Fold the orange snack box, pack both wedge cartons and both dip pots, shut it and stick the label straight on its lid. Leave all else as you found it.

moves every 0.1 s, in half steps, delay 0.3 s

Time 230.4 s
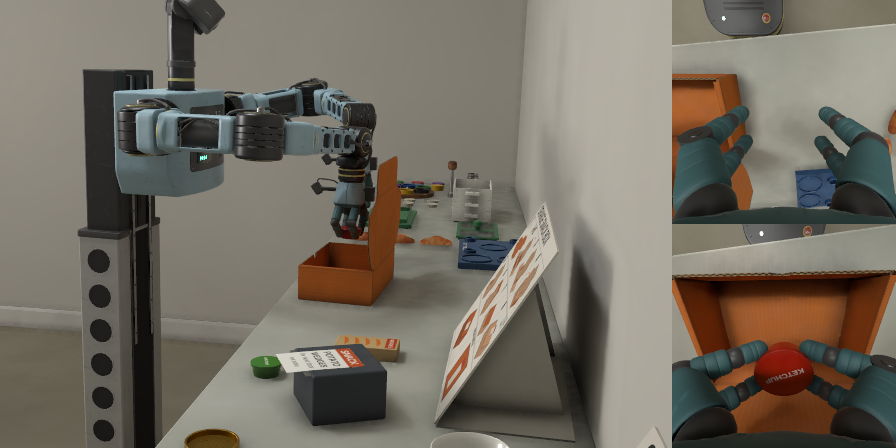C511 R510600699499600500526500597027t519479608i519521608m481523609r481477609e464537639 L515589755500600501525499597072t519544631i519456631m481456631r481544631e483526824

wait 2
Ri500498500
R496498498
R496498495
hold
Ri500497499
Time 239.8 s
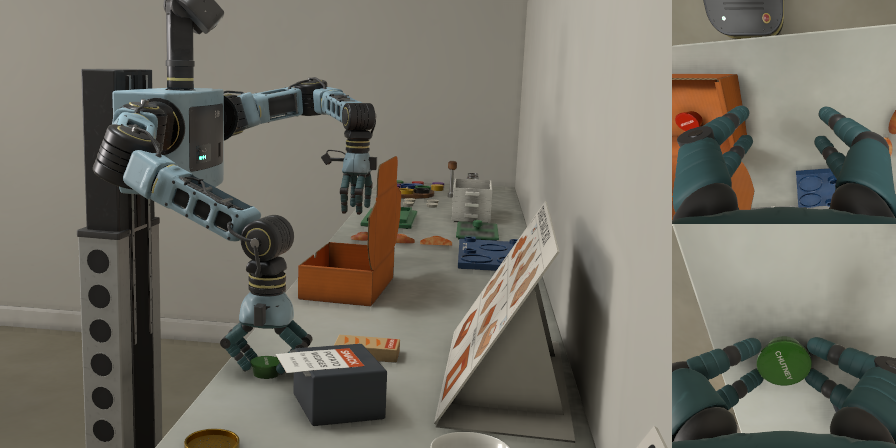C511 R475626566500600500598500482036t519474611i519527611m481527611r481473611e411543599 L514589755500600501525499597072t519544631i519456631m481456631r481544631e483526824

R497508501t500505498i500496499m500491497r500510496
R497504501t500503499i500497499m500495498r500505498
Rt500502498i500497498m500495497r500504497
hold
Rt500501499
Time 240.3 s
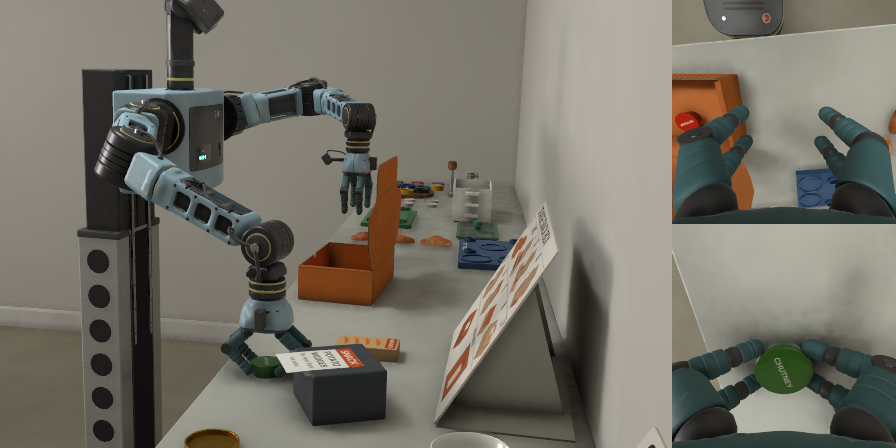C511 R475628566500600500598500482029t519477609i519522610m481524611r481476611e412544600 L514589755500600501525499597072t519544631i519456631m481456631r481544631e483526824

Ri500499499m500497498
hold
hold
R499450502
R499404502
R498366504
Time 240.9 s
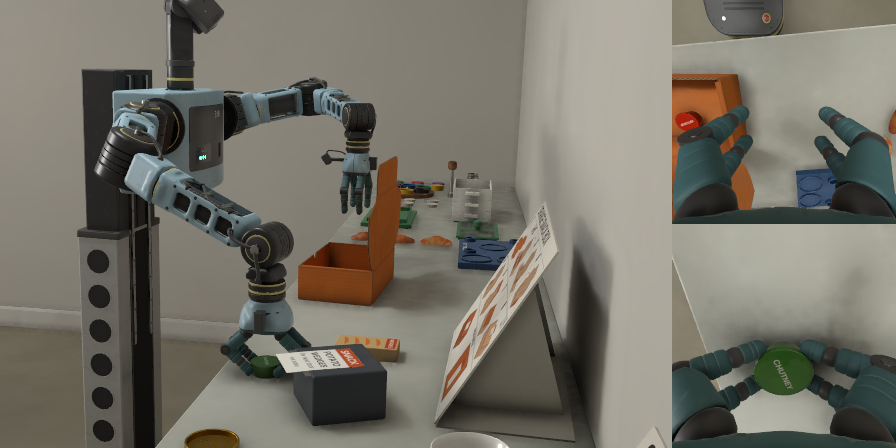C511 R475628566500600500598500482028t519478608i519522609m481524610r481476610e412544600 L514589755500600501525499597072t519544631i519456631m481456631r481544631e483526824

R499356506i500498499m500496498r500504498
R499356518500490500500t500502499m500495498r500505498
R504364534500480500500i500497499r500506498
R510388569499470502500
R516420600499464502500i500497498m500495497
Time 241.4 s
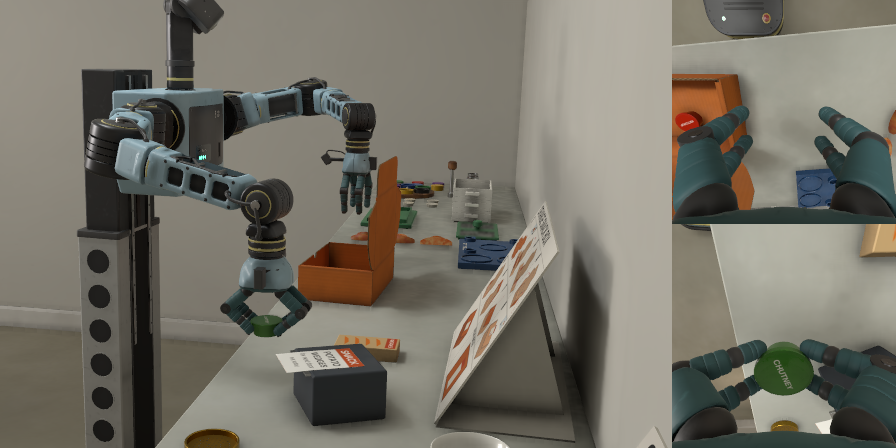C511 R475605567501600500599499483028t519478608i519521609m481524610r481476609e405539599 L514589755500600501525499597072t519544631i519456631m481456631r481544631e483526824

R520454627499460502500
R522478640502458501500e502490501 Le501502498
R523492645502458501500i500498499
R522496647502458501500m500495498
R523500649502458501500
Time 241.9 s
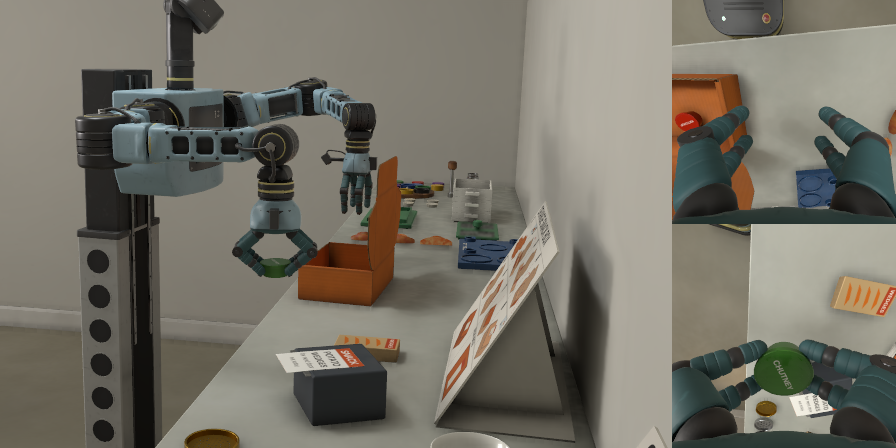C511 R478589586501600499600500507026t519478608i519521608m481523609r481477610e402536598 L514589755500600501525499597072t519544631i519456631m481456631r481544631e483526824

R523500649502456501500
R523500649502456501500
R521500648502456501500
R522500647502458501500e571488512
R522500647502458501500
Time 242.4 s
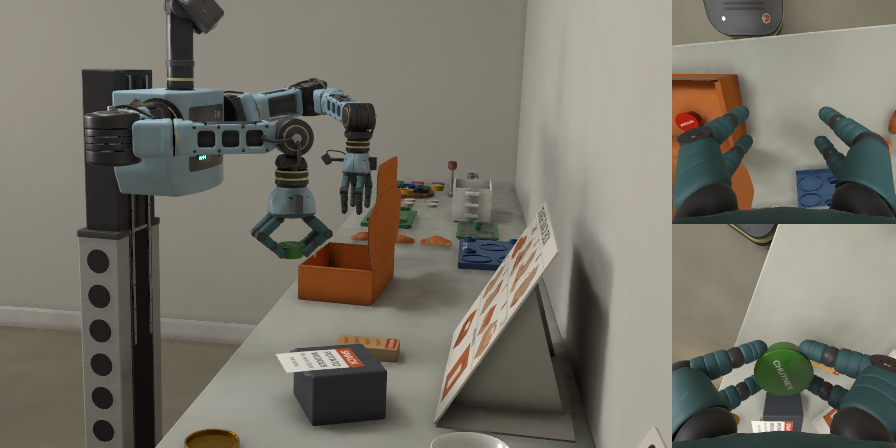C511 R483589615500600499593500536026t519478608i519521608m481523609r481477610e408535599 L514589755500600501525499597072t519544631i519456631m481456631r481544631e483526824

R524500648502458501500
R523500649502458501500
R523500649503456499500
R521502648503456499500
R521500648503456499500r500506497e606490560
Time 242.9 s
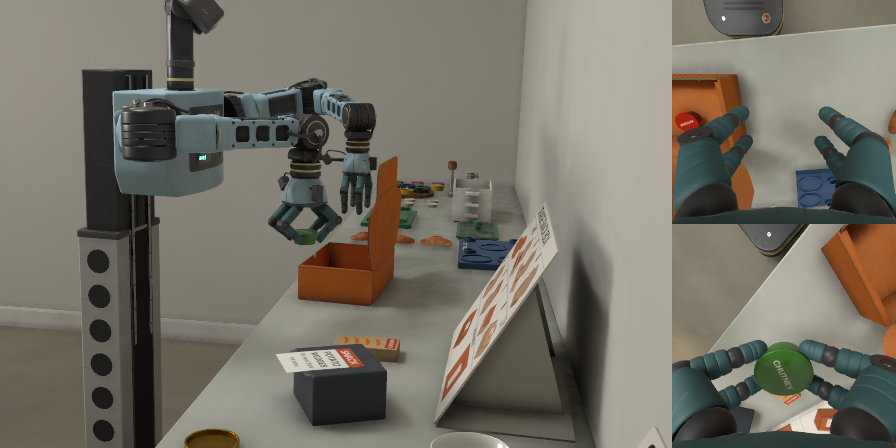C511 R488589645500600499579501562026t519478608i519521608m481523609r481477610e424533603 L514589755500600501525499597072t519544631i519456631m481456631r481544631e483526824

R522500647502458501500
R522500647502458501500i500498500
R522502647502458501500
R521506648503458499500
R521518641503458499500e582508600
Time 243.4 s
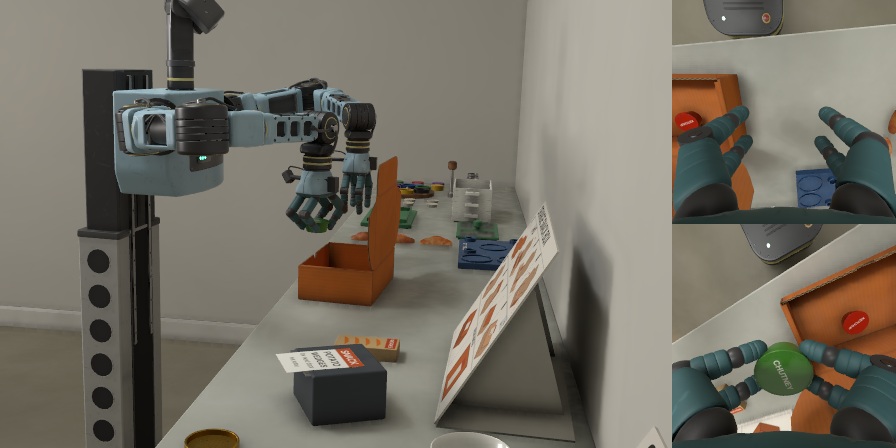C511 R492589674500600499557501582027t519478608i519521608m481523609r481477609e445532615 L514589755500600501525499597072t519544631i519456631m481456631r481544631e483526824

R516548613503460499500e563522585
R510572578503464499500e542530561
R502570542501476498500r500505498
R500548521501486498500
hold
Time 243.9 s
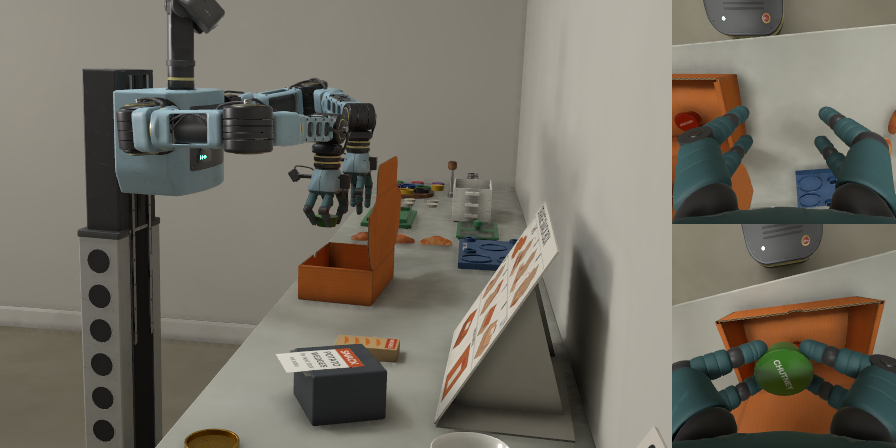C511 R497595700499600499532501595027t519478608i519521609m481523609r481477609e461534633 L515589755500600501525499597072t519544631i519456631m481456631r481544631e483526824

hold
hold
hold
hold
hold
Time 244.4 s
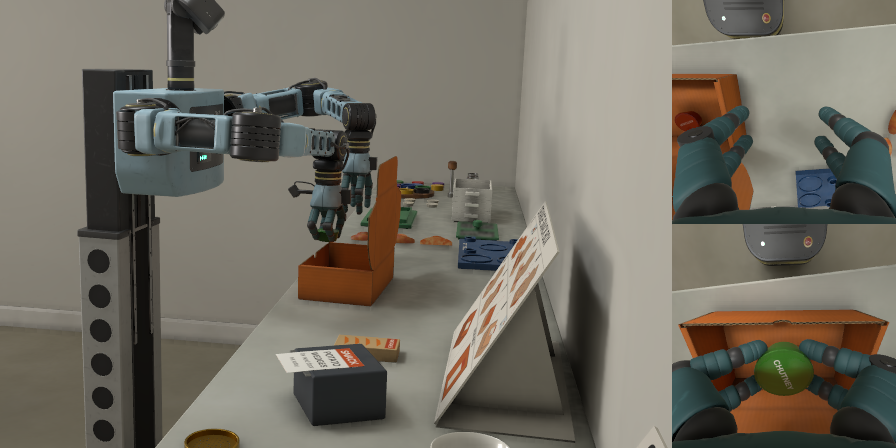C511 R497602703500600499526501597027t519478608i519521609m481523609r481477609e462537635 L515589755500600501525499597072t519544631i519456631m481456631r481544631e483526824

hold
R496500498
R497500496
hold
Ri500497499
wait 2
R513524493503498499500
R526550489i500498499
R530578487
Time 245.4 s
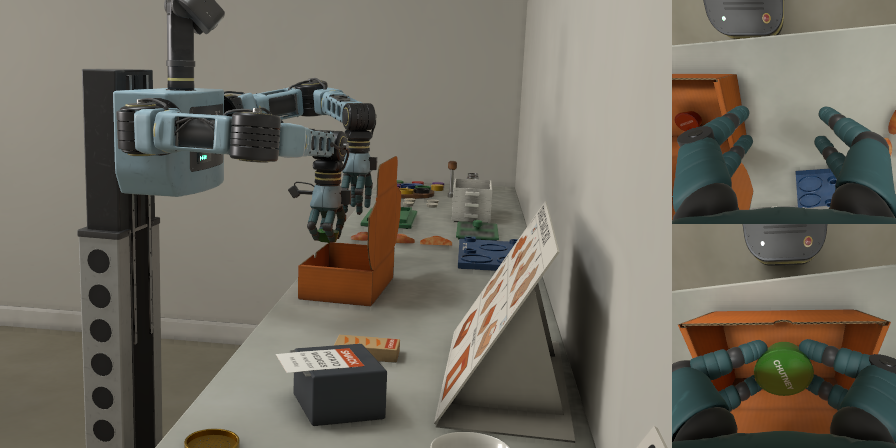C511 R497602702500600499526501597026t519478608i519521609m481523609r481477609e462537635 L515589755500600501525499597072t519544631i519456631m481456631r481544631e483526824

R524590490
R513592493
R504586497
R498570499
R498552499e501520510
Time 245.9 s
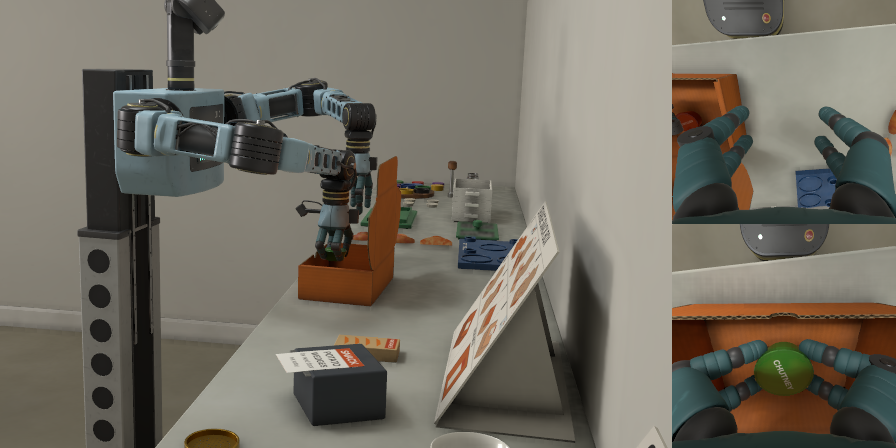C511 R502616701500600500525500597026t519478608i519521609m481523609r481477609e463544637 L515589755500600501525499597072t519544631i519456631m481456631r481544631e483526824

R498532499
R498518499m500496498r500504498
R498508499t500501500i500499500m500499500r500501500
Rt500499500i500501500m500501500r500499500
Rt500497501i500503500m500502501r500498501
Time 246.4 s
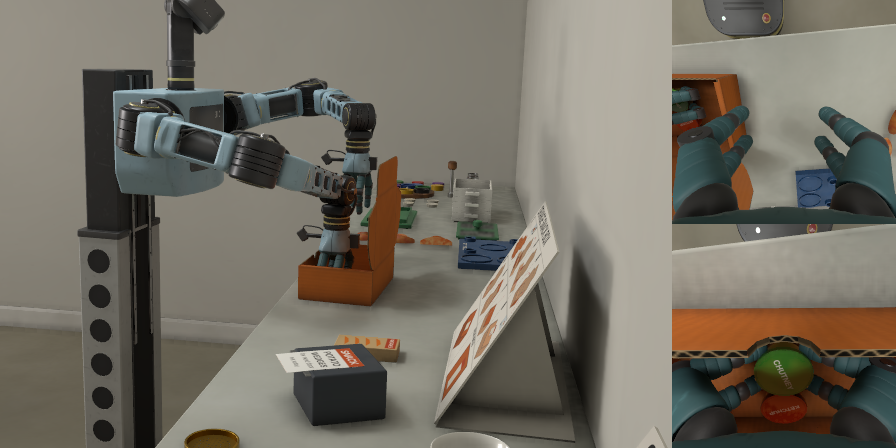C511 R502627701500600500525500597026t519478608i519521609m481523609r481477609e463549639 L515589755500600501525499597072t519544631i519456631m481456631r481544631e483526824

Rt500496502i500504501m500503502r500497502
Rt500491507i500510506m500508506r500492506
Rt500493506i500511507m500509507r500492506
Ri500507505m500505503r500495503
Ri500502502m500503502r500497502
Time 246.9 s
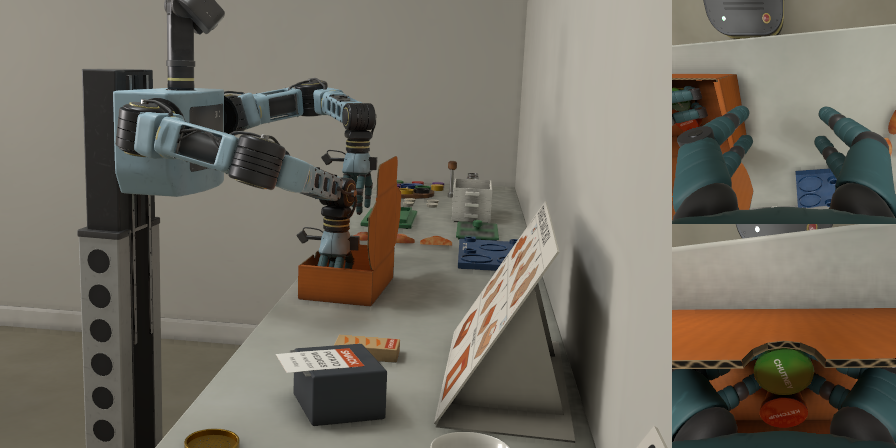C511 R502627700500600500525500597035t519474611i519525610m481527612r481473612e463549639 L514589755500600501525499597072t519544631i519456631m481456631r481544631e483526824

R496498498
R498494499
R498486499
R498480499m500501500r500499500
Ri500500499m500500499r500500499
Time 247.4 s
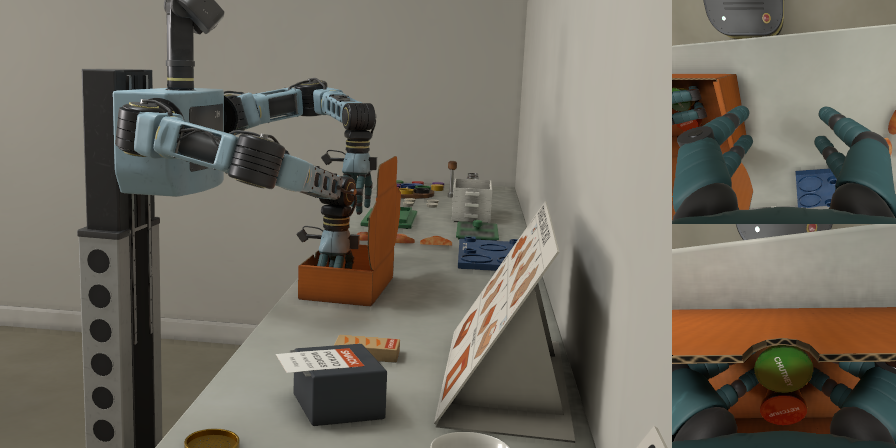C511 R502627700500600500525500597046t519469615i519531615m481531615r481469615e463549639 L515589755500600501525499597072t519544631i519456631m481456631r481544631e483526824

R498488499m500499499r500501499
hold
R498498499
hold
hold
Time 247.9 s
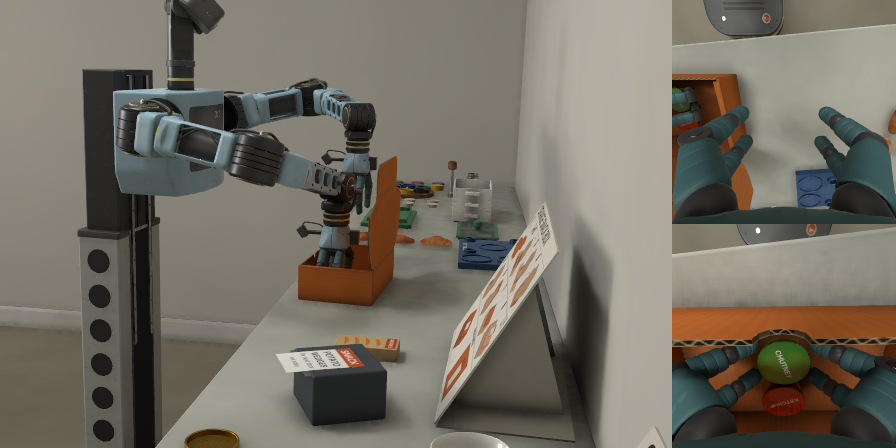C511 R502624701500600500525500597045t519469615i519531614m481531615r481469615e463548638 L514589755500600501525499597072t519544631i519456631m481456631r481544631e483526824

R496454498 L487498491500516500500
R498408499 L477498480500532500500
R497370496500502500500 L467498473500544500500
R495360493500508500500e495434484 L464500469500548500500e510494485
R489364474499528502500e483434473 L464500469500548500500e511492483
R480378448499550502500e472440455 L466500470500548500500e512490479
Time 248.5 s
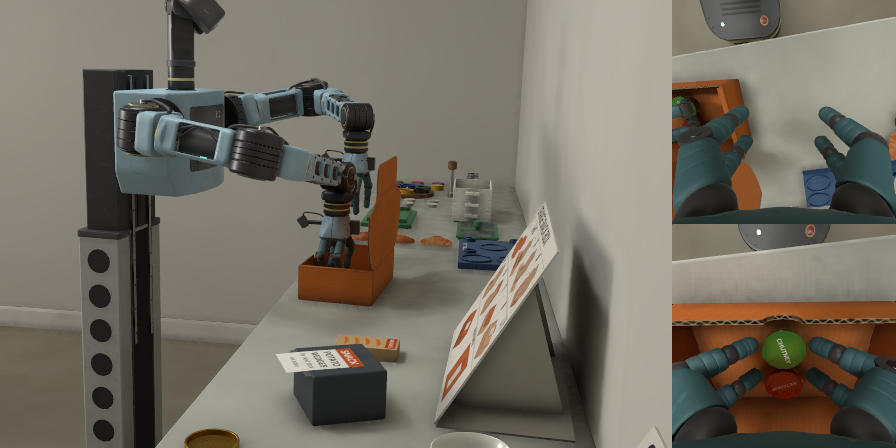C511 R502613700501600500525499597045t519469615i519530614m481531615r481469615e462543636 L512589753500600501538499593072t519544631i519456631m481456631r481544631e483526823

R471410416501568503500e452458430 L466498470500550500500
R461444388501576503500 L466498470500550500500
R456472371499578502500 L464498469499550502500
R454488363499578502500 L464500469499548502500
R453496360499578502500 L466500470499548502500
